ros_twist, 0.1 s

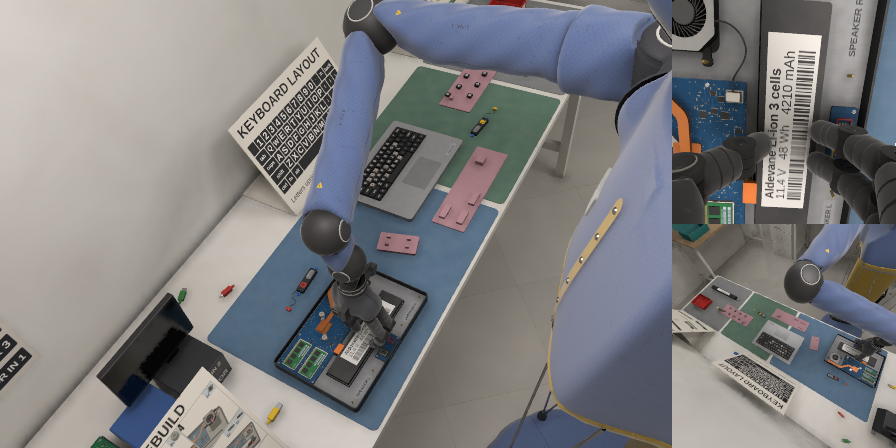R 553 -12 44, -1 -1 -100, -98 21 1, 32, tips 0 -22 177, 15 32 178, -15 32 178. Base. Camera 207 581 1239, 33 -55 -77, -92 -35 -14

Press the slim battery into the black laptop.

twist: {linear: {x: -0.004, y: -0.003, z: -0.018}, angular: {x: 0.00, y: 0.00, z: 0.00}}
gripper: {position: 0.017}
thumb: {thumb_x: 0.000, thumb_y: 0.000, thumb_z: 0.000}
index: {index_x: 0.000, index_y: 0.000, index_z: 0.000}
middle: {middle_x: 0.000, middle_y: 0.000, middle_z: 0.000}
cmd_vel: {linear: {x: 0.000, y: 0.000}, angular: {z: 0.00}}
